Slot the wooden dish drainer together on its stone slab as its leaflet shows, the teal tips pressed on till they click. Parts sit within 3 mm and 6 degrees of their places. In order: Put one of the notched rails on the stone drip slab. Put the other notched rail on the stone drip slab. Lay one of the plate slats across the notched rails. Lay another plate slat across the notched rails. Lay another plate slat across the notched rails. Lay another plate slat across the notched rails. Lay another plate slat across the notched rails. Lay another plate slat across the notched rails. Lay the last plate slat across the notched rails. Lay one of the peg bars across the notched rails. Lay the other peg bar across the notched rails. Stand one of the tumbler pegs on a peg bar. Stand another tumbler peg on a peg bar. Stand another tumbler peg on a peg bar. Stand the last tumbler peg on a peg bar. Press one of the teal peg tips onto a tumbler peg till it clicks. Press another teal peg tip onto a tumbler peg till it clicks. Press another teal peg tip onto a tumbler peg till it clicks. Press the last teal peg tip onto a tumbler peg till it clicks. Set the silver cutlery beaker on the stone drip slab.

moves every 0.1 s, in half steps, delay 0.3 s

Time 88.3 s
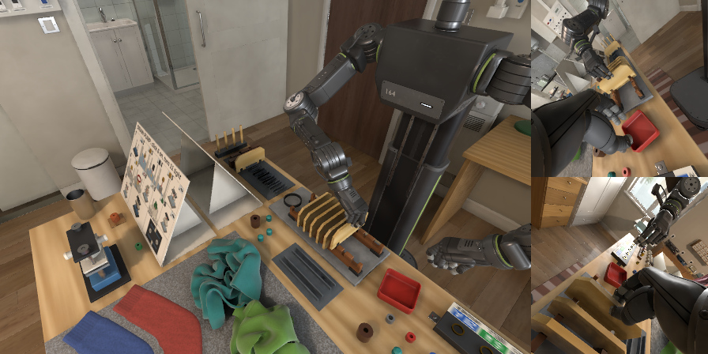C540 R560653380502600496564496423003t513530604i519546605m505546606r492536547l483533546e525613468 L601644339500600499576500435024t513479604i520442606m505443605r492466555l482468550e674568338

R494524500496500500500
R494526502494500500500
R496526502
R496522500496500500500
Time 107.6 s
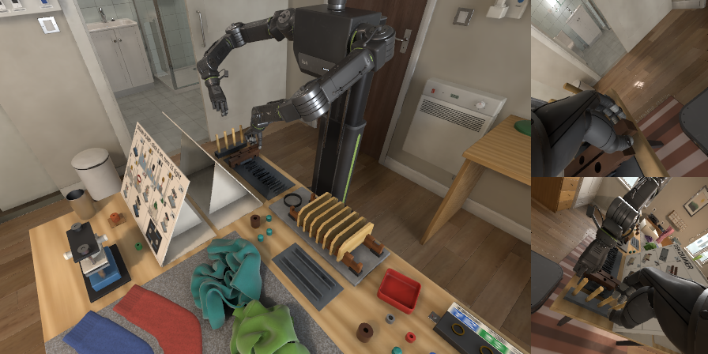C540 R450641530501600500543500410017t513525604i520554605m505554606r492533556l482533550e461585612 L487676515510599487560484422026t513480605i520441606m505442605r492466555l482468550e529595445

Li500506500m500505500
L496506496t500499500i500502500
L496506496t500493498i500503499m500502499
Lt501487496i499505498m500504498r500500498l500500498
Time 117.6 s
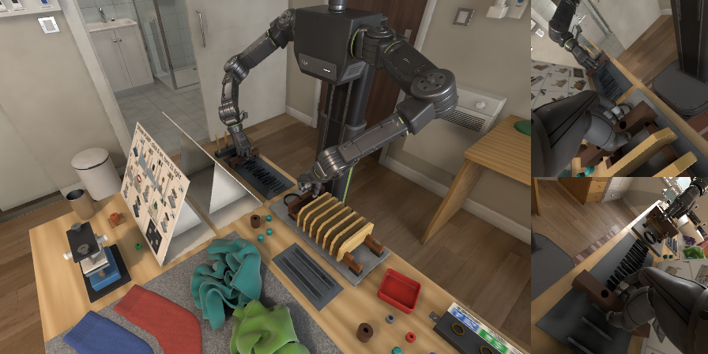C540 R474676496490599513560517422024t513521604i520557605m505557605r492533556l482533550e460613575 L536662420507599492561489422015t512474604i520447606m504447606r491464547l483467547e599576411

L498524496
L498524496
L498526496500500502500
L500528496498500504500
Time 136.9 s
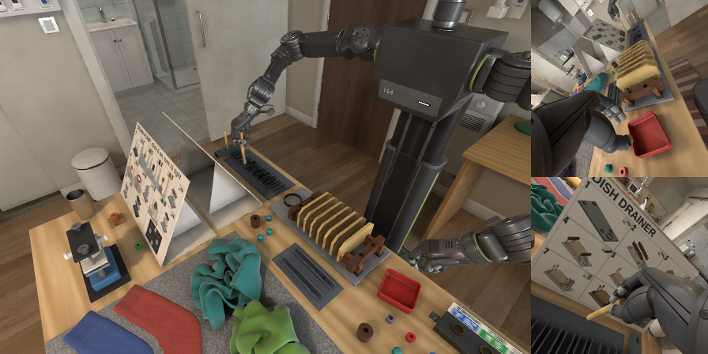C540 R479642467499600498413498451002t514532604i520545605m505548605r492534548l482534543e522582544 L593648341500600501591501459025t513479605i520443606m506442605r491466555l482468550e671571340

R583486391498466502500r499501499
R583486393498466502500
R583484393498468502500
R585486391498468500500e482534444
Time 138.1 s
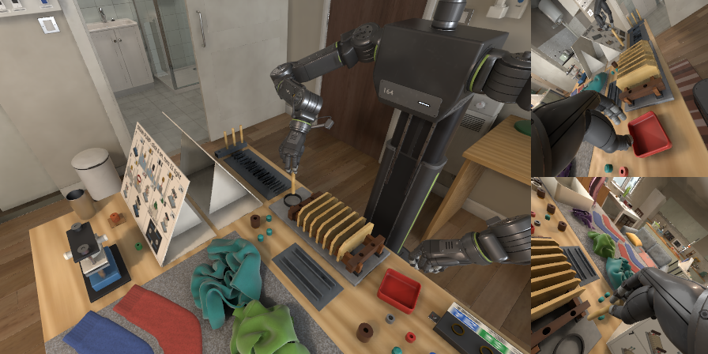C540 R524633413499600494454495411002t513531604i520544605m505548605r491536547l482535542e512602506 L593648341500600501591501459025t513479605i520443606m506442605r491466555l482468550e671571340

R585484393498466500500e495468386
R585484393498466500500e505474386
R585486393498466500500e517482388
R587486391498466500500e529486386
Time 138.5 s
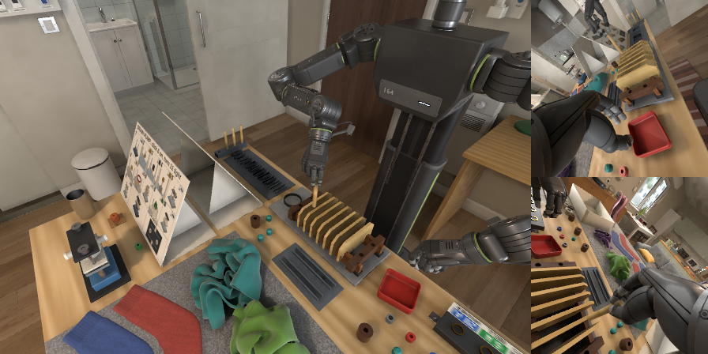C540 R538630395500600494472494404002t513531604i520544605m505548605r491536547l482535542e510598486 L593648341500600501591501459025t513479605i520443606m506442605r491466555l482468550e671571340

R585486393498466500500
R579492401496466502500
R567504412496468502500
R551538432498478500500
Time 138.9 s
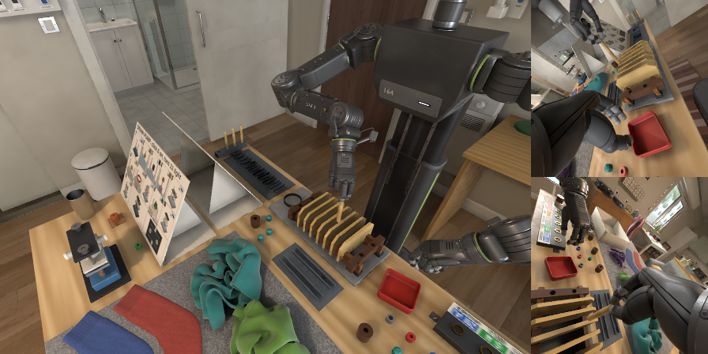C540 R553627377501600493491493401002t513531604i520544605m505548605r491536547l482535542e514595466 L593648341500600501591501459025t513479605i520443606m506442605r491466555l482468550e671571340

R534570452
R518586472
R508582486498498500500
R500558494t499513495i499496498
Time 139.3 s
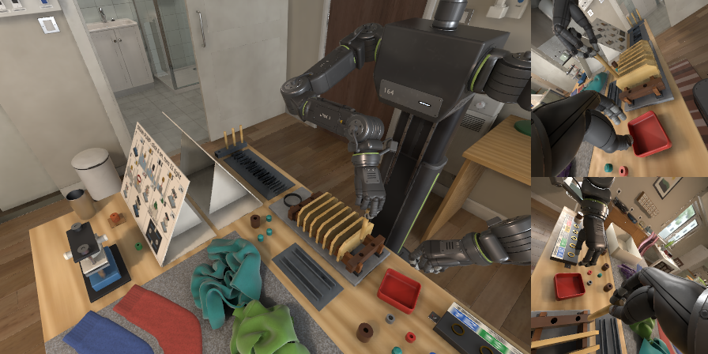C540 R563631365501600492505492400002t513531604i520544605m505548605r491536547l482535542e521596455 L593648341500600501591501459025t513479605i520443606m506442605r491466555l482468550e671571340

R498534498
hold
hold
hold
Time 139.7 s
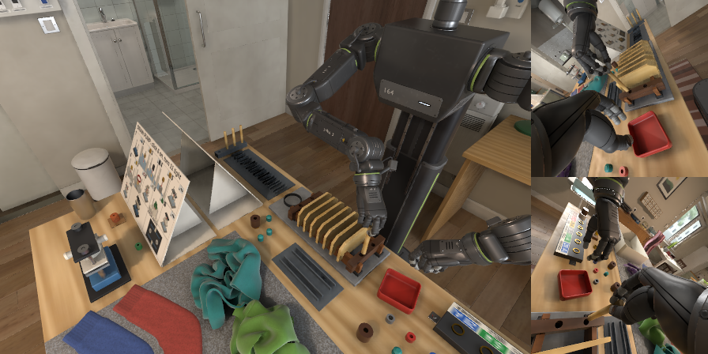C540 R565641364501600492506492401003t513531604i520544605m505548605r491536547l482535542e524601455 L593648341500600501591501459025t513479605i520443606m506442605r491466555l482468550e671571340

hold
Ri499496499m500494498l501499502
hold
Rm500494497
Rl501499502
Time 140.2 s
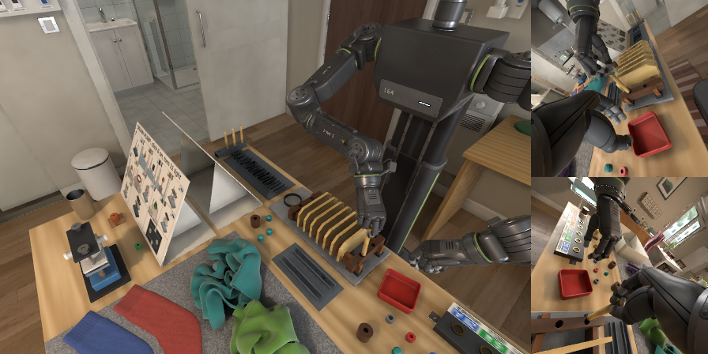C540 R565641364501600491506491401003t512531604i520544605m505548605r491536547l482535543e524602455 L593648341500600501591501459025t513479605i520443606m506442605r491466555l482468550e671571340

Rm500492496
Rt501512496m500493497l501499502
hold
hold
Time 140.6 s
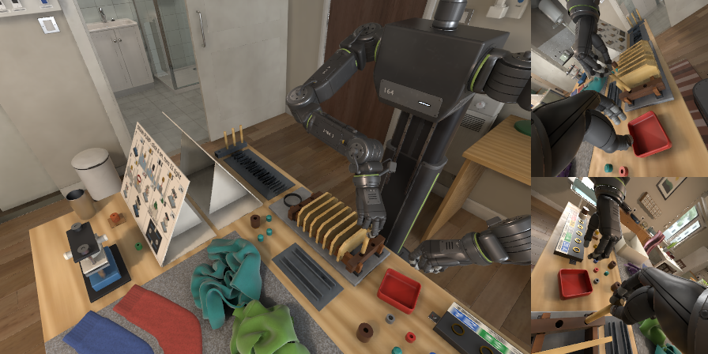C540 R565641364501600491506491401002t511532604i520544605m505550606r491536547l482534545e524602455 L593648341500600501591501459025t513479605i520443606m506442605r491466555l482468550e671571340

hold
R496504496
R492506494
R492508494
R492512496
R496516496
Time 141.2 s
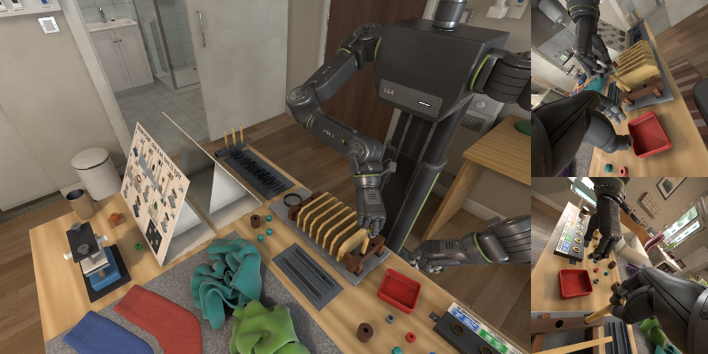C540 R565641364501600491506491401002t511532604i520544605m506550606r491536547l482533546e525602455 L593648341500600501591501459025t513479605i520443606m506442605r491466555l482468550e671571340

R496516498
R498516498e498502504
R500518500498500502500e498504506
R500518500
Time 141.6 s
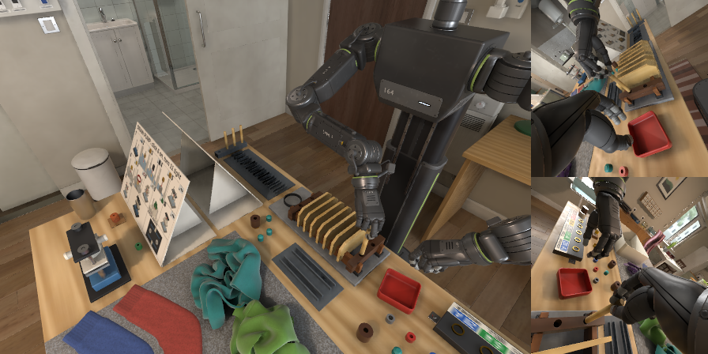C540 R564643363501600491506491401002t511532604i520544605m506550606r491536547l482533546e525602455 L593648341500600501591501459025t513479605i520443606m506442605r491466555l482468550e671571340

R500520502498500502500
R500518500498500502500
R502518500498498504500
R502518500498498504500
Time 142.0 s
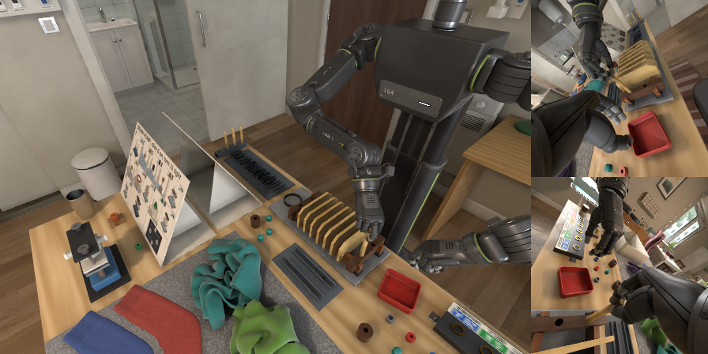C540 R564645363500600490506490401002t511532604i520544605m506550606r491536547l482533546e525603455 L593648341500600501591501459025t513479605i520443606m506442605r491466555l482468550e671571340

R500518500498498504500
R500516500498500502500
R498512500
hold
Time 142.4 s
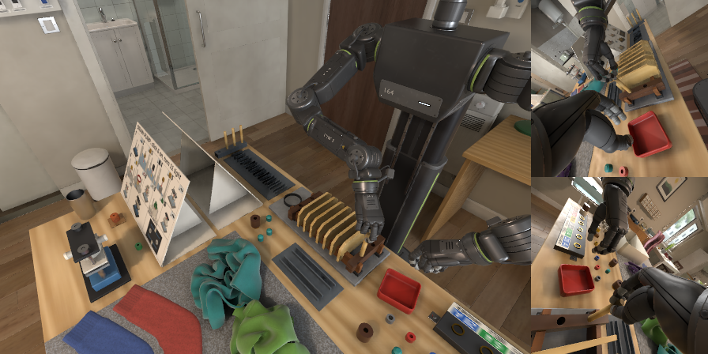C540 R565647364498599489506489401002t511532604i520544605m506550606r491536547l482533546e525604456 L593648341500600501591501459025t513479605i520443606m506442605r491466555l482468550e671571340

hold
hold
Rt501509497i499497499m500494498l500499501
R496502498t500503499i500499499m500498499l500500501
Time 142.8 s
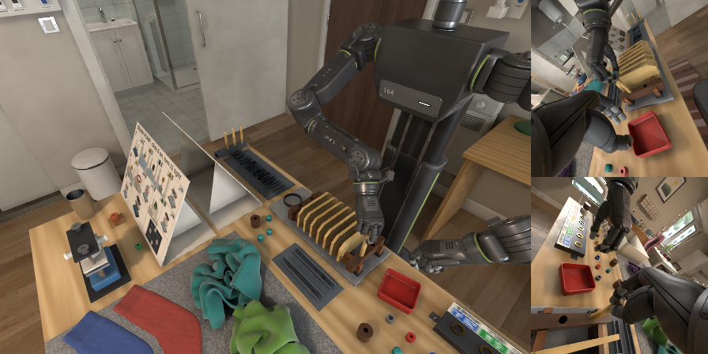C540 R565649364497599488506488401002t511532604i520544605m506550606r491536547l482533546e526605456 L593648341500600501591501459025t513479605i520443606m506442605r491466555l482468550e671571340

Rt500499500i500501500m500501500l500501500
R496498498t500499500i500501500m500501500l500501499
R498482498t500498500i500502500m500502500
R494466502t500498500i500503500m500502500
R482466520t501494500i500508500m500505499r500500501l501500501
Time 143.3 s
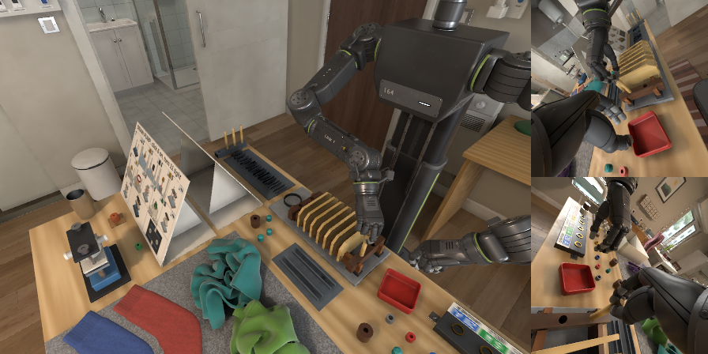C540 R565648364497599488506488401005t511531604i520545605m506552606r491536547l482533546e526605456 L593648341500600501591501459025t513479605i520443606m506442605r491466555l482468550e671571340

R464478542502502500500t501494500i500509500r500499503
R446492566502504500500m500502499r500498506l500500502
R433502582504506498500r500499504l500500502e451492588
R423508595504506498500l500500502e449488606
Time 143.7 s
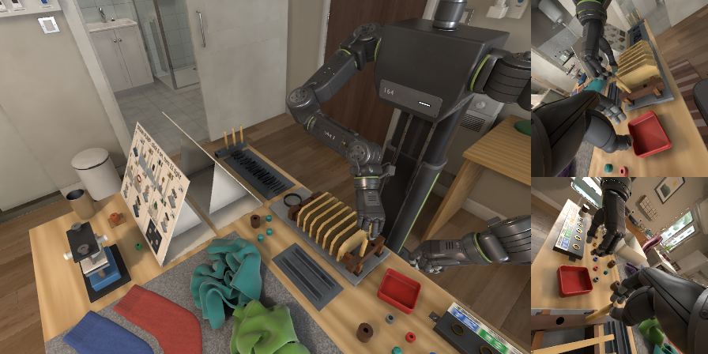C540 R564643366497599488506488401013t512527604i520550605m506555606r491536547l482533546e522603459 L593648341499600501591501459025t513479605i520443606m506442605r491466555l482468550e671571340

R417510603504506498500r500500502e451484618
R415510609504506498500m499499500l501500501
R413510611504506498500l501500501
R413510613504506498500r500500502
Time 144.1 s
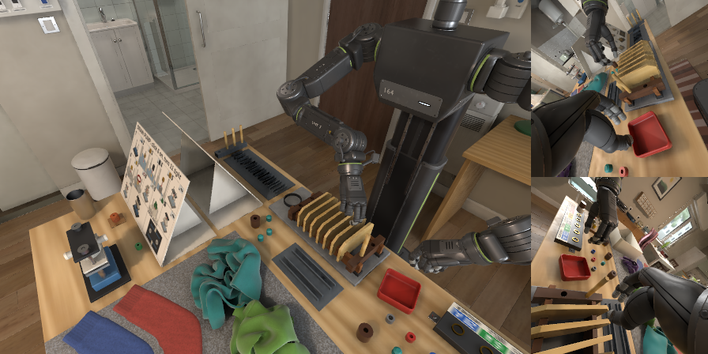C540 R553642380497599489503489401020t512524604i520555605m506556605r491535552l482533548e514601475 L593648341499600501591501459025t513479605i520443606m506442605r491466555l482468550e671571340

R411512613506506498500l500500501
R411512613506506498500
R411512613506506498500r500500501e499450640
R411512611504506498500e507442638
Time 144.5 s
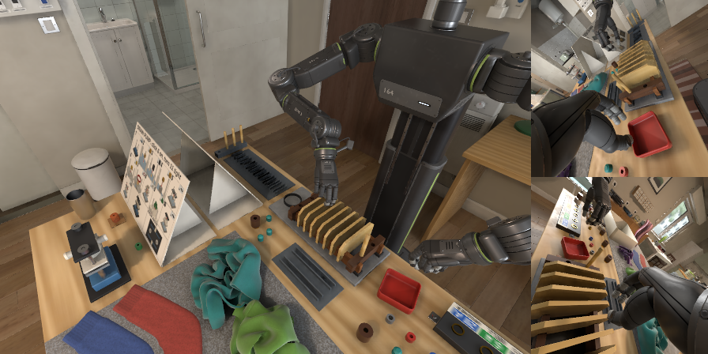C540 R539643399497599490499490401019t512524604i520555605m505556605r491534554l482533549e509597496 L593648341499600501591501459025t513479605i520443606m506442605r491466555l482468550e671571340

R411510611504506498500
R411510613504506498500
R411510613504506498500
R411510613504506498500
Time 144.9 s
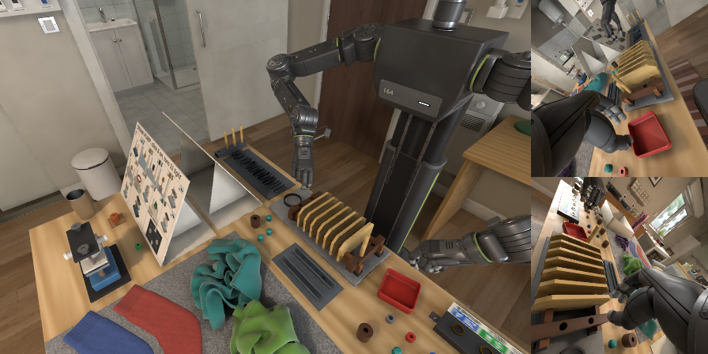C540 R525644418497600492495492400019t512524604i520555605m505556605r491534555l482533550e509589515 L593648341499600501591501459025t513479605i520443606m506442605r491466555l482468550e671571340

R409510613504508498500
R409510613504508498500
R409510613504508498500
R409510613504508500500
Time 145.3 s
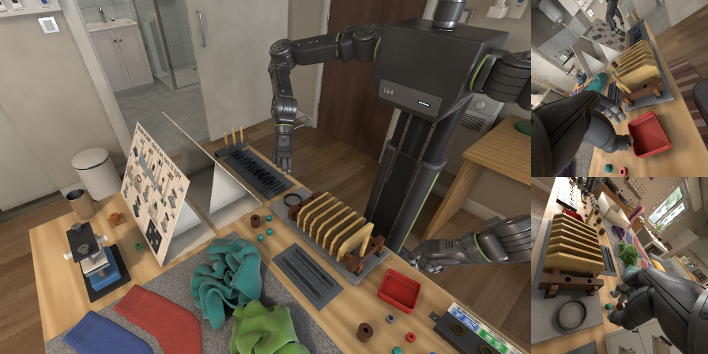C540 R511645437498600494491494401019t512524604i520555605m505556605r491534555l482533550e514582531 L593648341499600501591501459025t513479605i520443606m506442605r491466555l482468550e671571340

R409510613504506500500
R409510613504506500500
R409510613504506498500
R409508613502508500500
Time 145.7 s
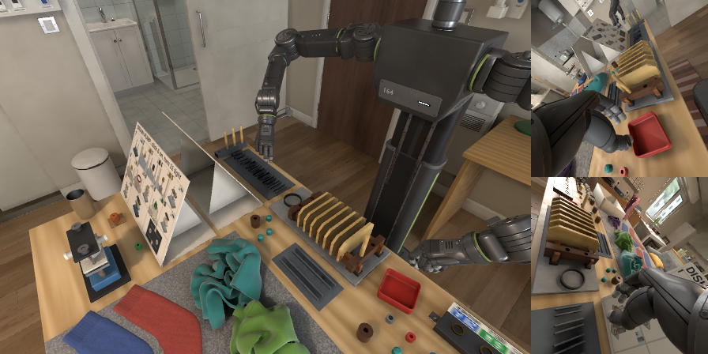C540 R497646455498600495487495401019t512524604i520555605m505556605r491534555l482533550e519576542 L593648341500600501591501459025t513479605i520443606m506442605r491466555l482468550e671571340

R411508613502508500500
R411510613504508500500
R411508613504506500500
R411510613504506500500
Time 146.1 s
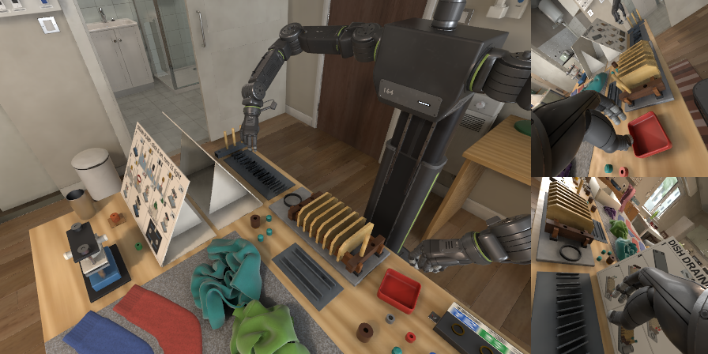C540 R483647474499600497483497401019t512524604i520555605m505556605r491534555l482533550e523574546 L593648341500600501591501459025t513479605i520443606m506442605r491466555l482468550e671571340

R411510613504506500500
R411510609504508500500
R415510605
R423520591502506500500
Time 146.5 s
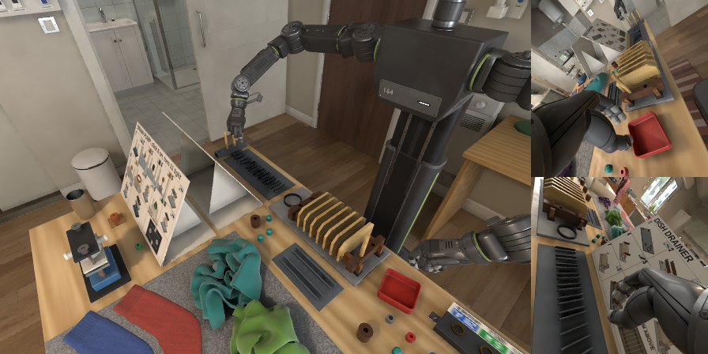C540 R469648494500600498480498402019t512524604i520555605m505556605r491534555l482533550e523574546 L593648341500600501591501459025t513479605i520443606m506442605r491466555l482468550e671571340

R435532578502506500500
R454550550e494510490
R472560526504502502500
R484550510
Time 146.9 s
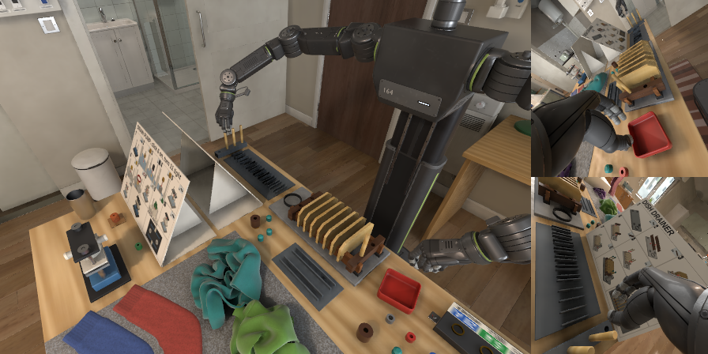C540 R456650511500600499476499403019t512524604i520555605m505556605r491534555l482533550e519579541 L593648341500600501591501459025t513479605i520443606m506442605r491466555l482468550e671571340

hold
R492514502
hold
hold
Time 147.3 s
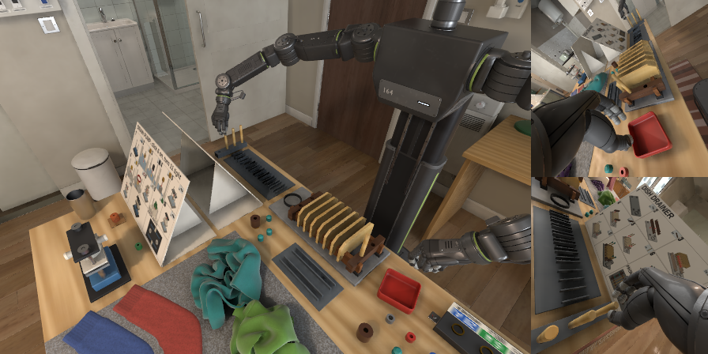C540 R452657515500600500475500403019t512524604i520555605m505556605r491534555l482533550e516583536 L593648341500600501591501459025t513479605i520443606m506442605r491466555l482468550e671571340

hold
R492506498t501503501i500496500m500495500
R492506498
R492506498t500504500i500495500m500495500
Rt500505500i500495500m500495500
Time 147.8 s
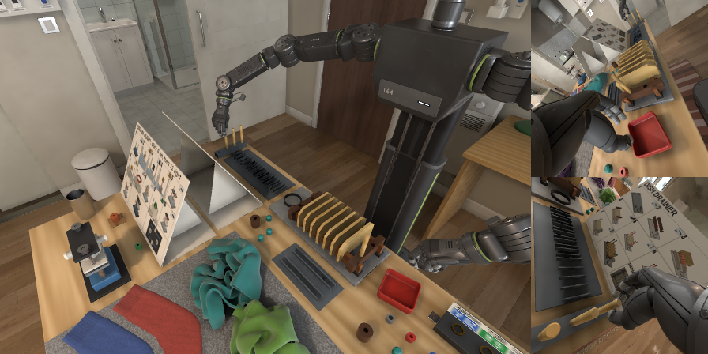C540 R452658515499600501475501403019t512524604i520555605m505555605r491534555l482533550e516583536 L593648341500600501591501459025t513479605i520443606m506442605r491466555l482468550e671571340

Rt500505500i500495500m500495500
R492506500t500504500i500495500m500495500
Rt500500499i500495500m500495500
R492502500t501506498i499498499m500498499
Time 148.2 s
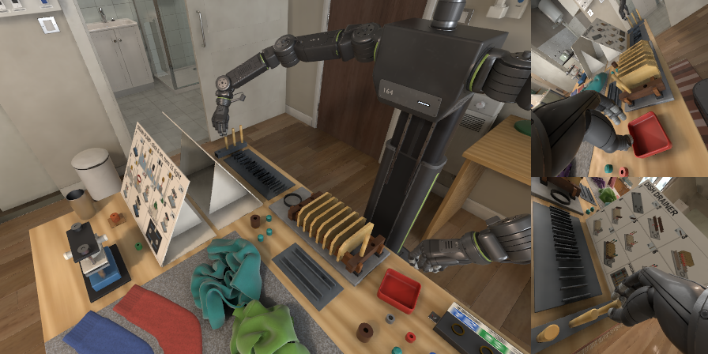C540 R452658515499600501475501403008t512528605i520549605m505549605r491534555l482533550e516583535 L593648341500600501591501459025t513479605i520443606m506442605r491466555l482468550e671571340

R494484500t501513496i498496498m500496497r500500498l501500498
R496462498t502518494i498495497m500495496
R510446484r500500498
R526444464498498498500i498492497m500493497r500500498l501500498
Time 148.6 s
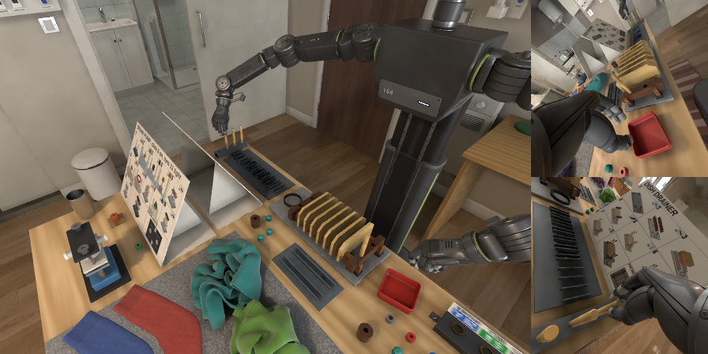C540 R452658515499600501475501403005t513528605i520547606m505546606r491534555l482533550e517582536 L593648341500600501591501459025t513479605i520443606m506442605r491466555l482468550e671571340

R548456436498496498500t501514495r500500498
R567470414498494498500i498491497r500500498l500500498
R581480401498492500500
R587482393496492500500m499493496r500500498l500500498
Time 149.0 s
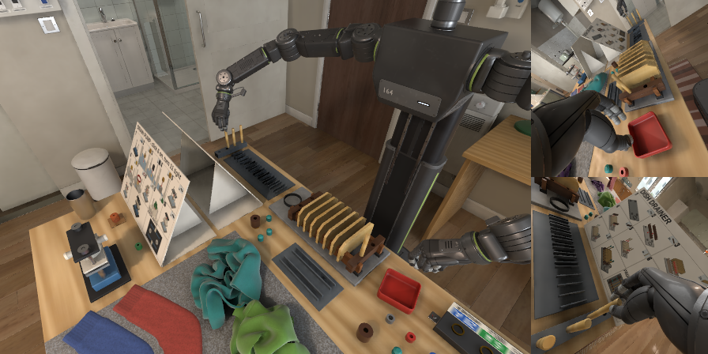C540 R455649512500600501475501403004t513531604i520548605m505547605r491534552l482533547e520576543 L593648341500600501591501459025t513479605i520443606m506442605r491466555l482468550e671571340

R591484391496492500500
R591484389496492498500
R591484387496492498500r500501498l500501498
R591486387496492498500
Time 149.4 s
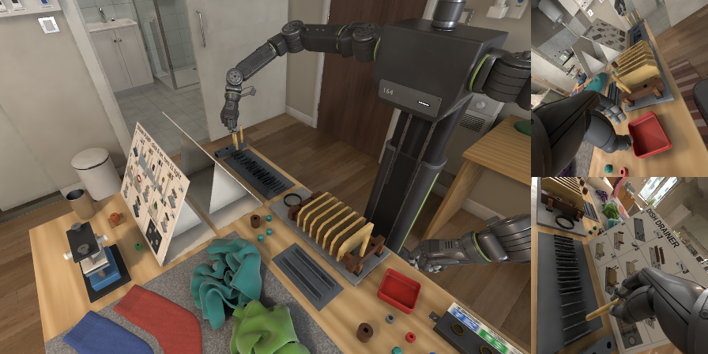C540 R469645496499600500479500402003t513531604i520548606m505547605r492534550l482533545e525571549 L593648341500600501591501459025t513479605i520443606m506442605r491466555l482468550e671571340

R591486387
R591486389496494500500
R591484389496492500500r500501499l500501499
R589484389496492500500
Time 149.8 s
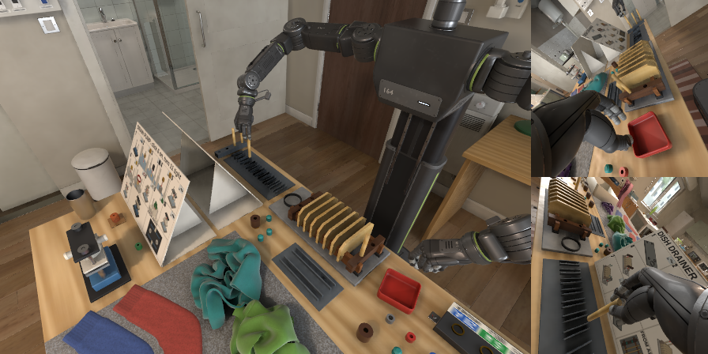C540 R485642477499600499483499401003t513531604i520548606m505546605r492535548l482534543e525571549 L593648341500600501591501459025t513479605i520443606m506442605r491466555l482468550e671571340

R589484389498492498500
R587486389498492498500e478504476
R587486391498494500500e474510466
R587484391496494500500e470514454
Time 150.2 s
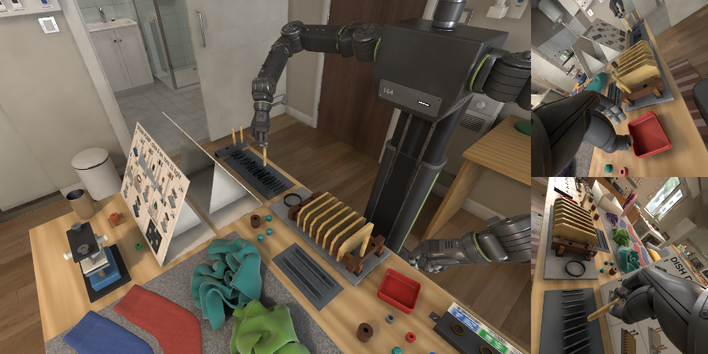C540 R501639459499600497487497401003t513531604i520548606m505546605r492536547l481535542e521575544 L593648341500600501591501459025t513479605i520443606m506442605r491466555l482468550e671571340

R589484391496494500500
R587484391496492500500
R587484391
R587484391498494500500
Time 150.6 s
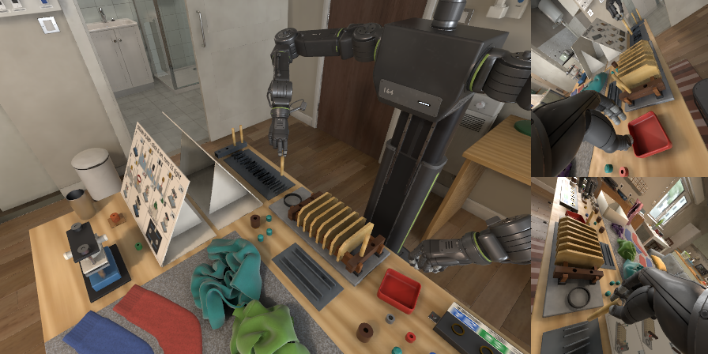C540 R516636441500600497491497400003t513531604i520548606m505546605r492536547l481535542e514579532 L593648341500600501591501459025t513479605i520443606m506442605r491466555l482468550e671571340

R589484389498494500500
R589484389496492500500t500513495r500501500
R591486389496492500500e491532370
R591486391498492500500
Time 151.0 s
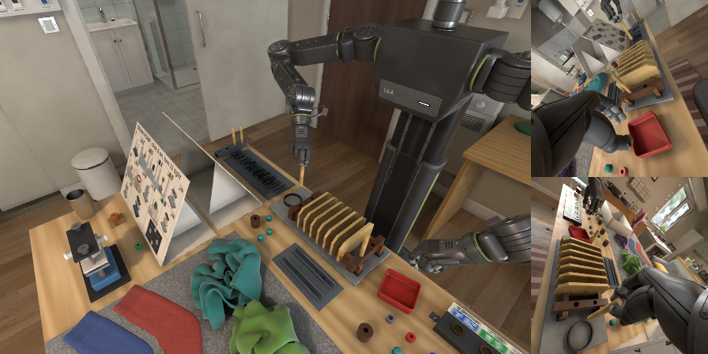C540 R532633423500600495494495400003t513531604i520548606m505546605r492536547l481535542e508587513 L593648341500600501591501459025t513479605i520443606m506442605r491466555l482468550e671571340

R591484391498492500500
R591484391498492500500
R591484389
R591486391498494500500e541506360
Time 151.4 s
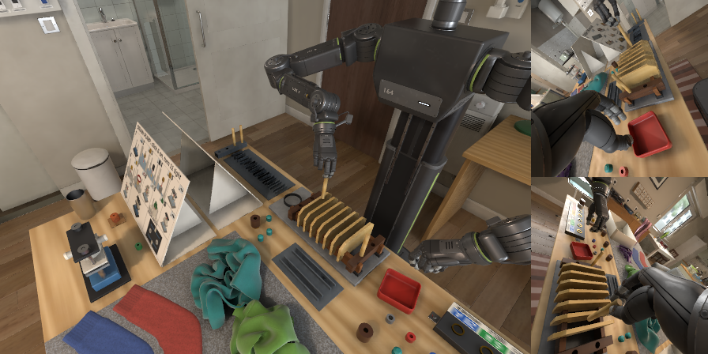C540 R547630404500600494499494400003t512531604i520547605m505546605r492536547l481535542e507592490 L593648341500600501591501459025t513479605i520443606m506442605r491466555l482468550e671571340

R591490391496492500500
R585500397496492500500
R569532417
R548566440498496500500
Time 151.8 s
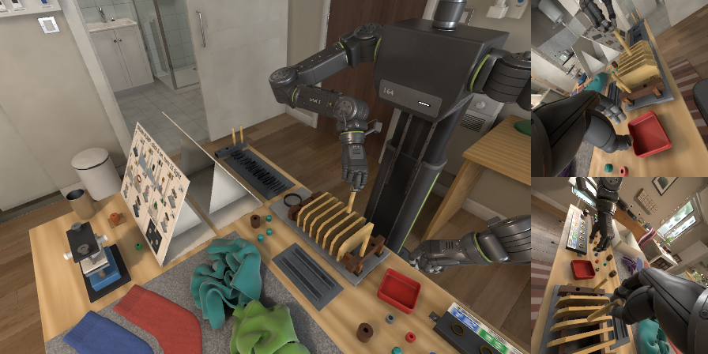C540 R563627386500600493502493400003t512531604i520547605m505546605r492536547l481535542e514594467 L593648341500600501591501459025t513479605i520443606m506442605r491466555l482468550e671571340

R526586466
R510584484
R500560496
hold
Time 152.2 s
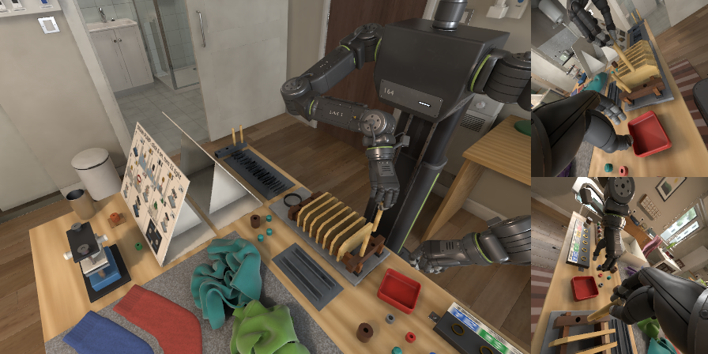C540 R574632373501600492505492400003t512531604i520547605m505546605r492536547l481535542e522598455 L593648341500600501591501459025t513479605i520443606m506442605r491466555l482468550e671571340

hold
R496508498
hold
hold
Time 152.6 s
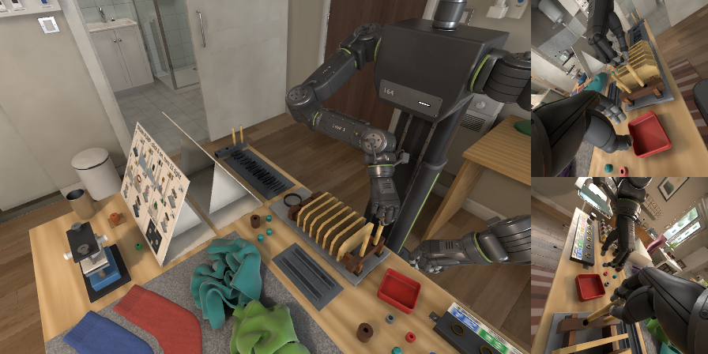C540 R575641372501600491506491401003t512531604i520547605m505546605r492536547l481535542e524602456 L593648341500600501591501459025t513479605i520443606m506442605r491466555l482468550e671571340

Rm500494497l501499502
hold
hold
Rl501499502
hold
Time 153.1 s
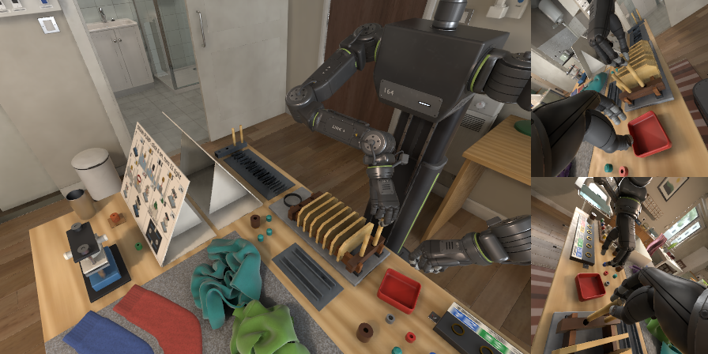C540 R575641372501600491506491401003t512531604i520547605m505546605r492536547l482535543e524602456 L593648341500600501591501459025t513479605i520443606m506442605r491466555l482468550e671571340

Rl501499502
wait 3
R498506502
R496506506
R496508508e496496504
R494508506e496496502
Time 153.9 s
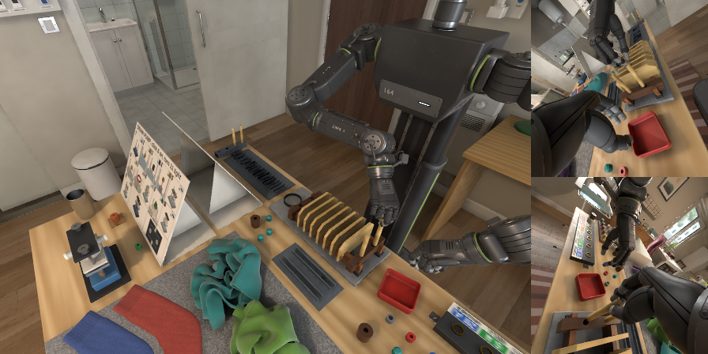C540 R575641372501600491506491401003t512531604i520547605m505547605r492537547l483533546e524602456 L593648341500600501591501459025t513479605i520443606m506442605r491466555l482468550e671571340

R496508502e500498498
R498510500
R498512498
R498514498
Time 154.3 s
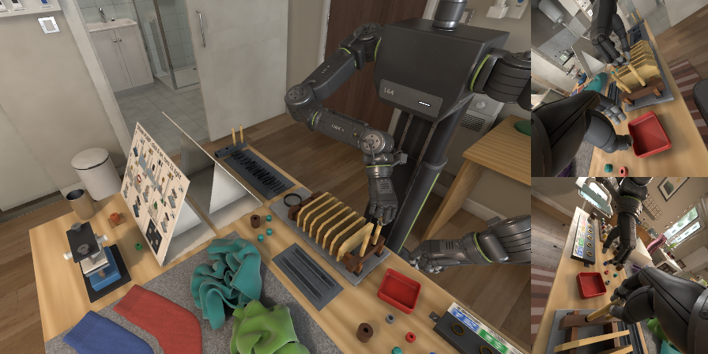C540 R575642373500600491506491401003t512531604i520547605m505547605r492537547l483533546e523602457 L593648341500600501591501459025t513479605i520443606m506442605r491466555l482468550e671571340

R498514498
R498516498
R498518498502500502500
R498520498
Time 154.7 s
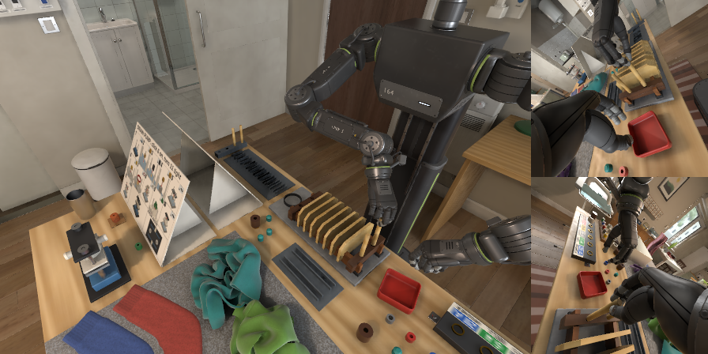C540 R575643373501600491506491401003t512531604i520547605m505547605r492537547l483533546e523602457 L593648341500600501591501459025t513479605i520443606m506442605r491466555l482468550e671571340

R498520496
R498518496
R498518496502498502500
R498518498
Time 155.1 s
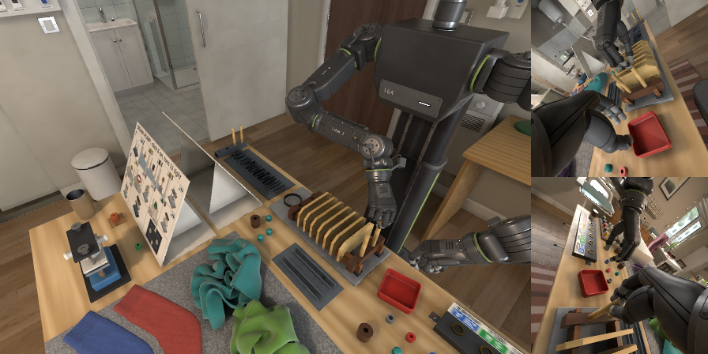C540 R575646373500600492506492400003t512531604i520547605m505547605r492537547l483533546e524603457 L593648341500600501591501459025t513479605i520443606m506442605r491466555l482468550e671571340

R498518498
R498514498502500500500
hold
R494502498500500500500 L496504498
